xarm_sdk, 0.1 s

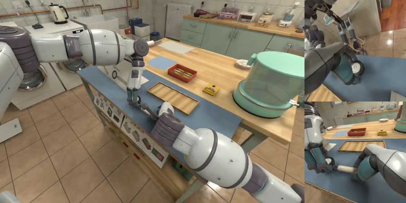R 611 193 21, 19 61 -77, 95 -30 0, 7, tips 22 37 153, 24 74 154, 9 55 79. L 653 323 49, 0 0 -100, 93 36 0, 62, tips 21 -17 153, 34 -100 154, 9 -100 154. Base. Head 24 44. Camera 233 33 514, 65 29 -70, 40 -91 0
right.set_servo_cartesian([610.9, 193.1, 21.3, -179.9, -39.9, 72.4])
right.set_gripper_position(51)
right.move_thumb(22.0, 37.1, 152.9)
right.move_index(23.9, 73.8, 154.5)
right.move_middle(8.7, 55.3, 79.3)
left.set_servo_cartesian([653.5, 323.1, 48.6, 179.9, -0.2, 111.4])
left.set_gripper_position(444)
left.move_thumb(21.5, -17.3, 153.0)
left.move_index(34.1, -99.9, 154.4)
left.move_middle(8.7, -99.7, 154.4)
base.move(0.0, 0.0, 0.0)
head.move(23.9, 44.4)

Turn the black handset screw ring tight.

right.set_servo_cartesian([610.9, 193.2, 21.2, -180.0, -39.9, 72.5])
right.set_gripper_position(0)
right.move_thumb(22.6, 51.1, 149.1)
right.move_index(25.9, 61.7, 150.7)
right.move_middle(8.7, 55.3, 79.1)
left.set_servo_cartesian([653.6, 325.4, 48.6, 179.9, -0.2, 131.9])
left.set_gripper_position(474)
left.move_thumb(21.5, -14.3, 153.0)
left.move_index(34.1, -102.9, 154.4)
left.move_middle(8.7, -102.7, 154.4)
base.move(0.0, -0.1, 0.0)
head.move(23.8, 44.4)
